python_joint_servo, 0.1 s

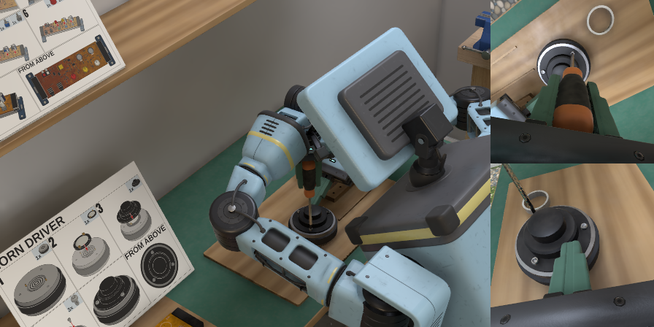R joints 106 54 -80 110 121 -46 -53, 488 -89 68, 0 84 -54, 100 1 1, 0. L joints 132 9 -71 94 -79 110 -136, 443 -12 201, -1 1 -100, 70 71 -1, 29. Torso joints 311. Base. Camera -456 1145 1360, 55 -58 -60, -76 -64 -7
right.servo_j([1.859, 0.935, -1.401, 1.924, 2.116, -0.799, -0.920])
right.gripper.move(0.000)
left.servo_j([2.295, 0.151, -1.240, 1.634, -1.382, 1.915, -2.379])
left.gripper.move(0.029)
torso.move(0.311)
base.move(0.000, 0.000, 0.000)

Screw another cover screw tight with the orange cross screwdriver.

right.servo_j([1.856, 0.931, -1.413, 1.921, 2.105, -0.802, -0.916])
left.servo_j([2.321, 0.155, -1.261, 1.627, -1.358, 1.896, -2.386])
left.gripper.move(0.000)
